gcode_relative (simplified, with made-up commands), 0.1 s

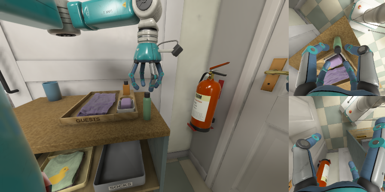R 433 -71 170, 0 -1 -100, 0 100 -1, 98, tips 0 -56 123, 96 0 108, 0 56 123, -96 0 108. L 386 277 130, 0 1 -100, -45 -89 -1, 54, tips 0 34 124, 33 0 123, 0 -33 123, -34 0 123. Base. Head 43 20. Camera 145 64 209, 69 64 -34, 68 -73 0

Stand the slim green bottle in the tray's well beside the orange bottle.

T1 G91 G1 X0.0 Y0.0 Z0.0 A0.0 B0.0 C0.0 S98.7
T2 G91 G1 X-0.3 Y0.0 Z-1.2 A0.0 B0.0 C0.0 S53.2
T2 M100 (thumb) 0.0 -3.2 -0.3
T2 M100 (index) -2.5 0.0 0.1
T2 M100 (middle) 0.0 2.8 -0.1
T2 M100 (ring) 2.8 0.0 -0.1
